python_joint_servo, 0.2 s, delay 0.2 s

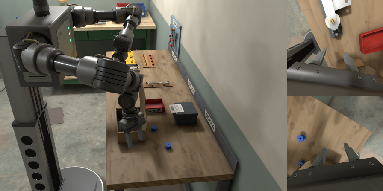R joints 97 35 -125 118 -65 -18 32, 462 -297 965, 14 -12 -98, -67 -74 0, 56. L joints 92 18 -117 127 -67 -14 82, 368 150 966, 0 1 -100, 92 -40 -1, 56. Torso joints 862. Base. Camera 485 -1197 1742, 1 86 -52, 100 0 1
right.servo_j([1.685, 0.613, -2.178, 2.051, -1.143, -0.316, 0.556])
right.gripper.move(0.056)
left.servo_j([1.598, 0.322, -2.046, 2.220, -1.177, -0.247, 1.430])
left.gripper.move(0.056)
torso.move(0.862)
base.move(0.000, 0.000, 0.000)

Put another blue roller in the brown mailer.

right.servo_j([1.619, 0.435, -2.091, 1.511, -1.092, 0.014, 0.282])
left.servo_j([1.602, 0.318, -2.044, 2.222, -1.179, -0.243, 1.436])
torso.move(0.861)
